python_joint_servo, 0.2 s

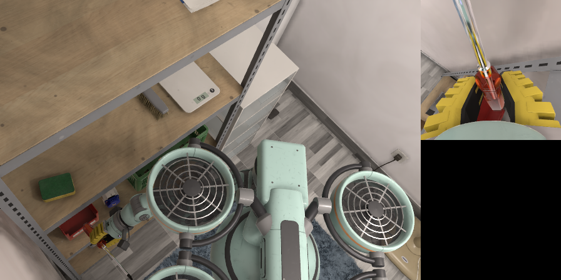R joints -88 19 -23 22 -17 -35 -84, 27 505 455, -44 60 -67, -1 74 67, 21. Torso joints 566. Camera -230 385 1739, 45 -14 -88, 6 -98 19
arm.servo_j([-1.529, 0.338, -0.399, 0.392, -0.299, -0.611, -1.474])
arm.gripper.move(0.021)
torso.move(0.566)

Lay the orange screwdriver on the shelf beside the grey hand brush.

arm.servo_j([-1.524, 0.334, -0.405, 0.391, -0.310, -0.608, -1.481])
arm.gripper.move(0.004)
torso.move(0.588)
